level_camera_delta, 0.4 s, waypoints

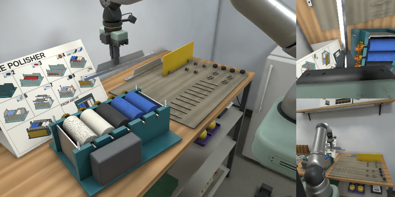R -127 369 890, -1 100 0, 71 1 -71, 5. Base. Camera 1408, 0 52 86, 100 0 0

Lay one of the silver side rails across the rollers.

R447492359500506500496 B500500500
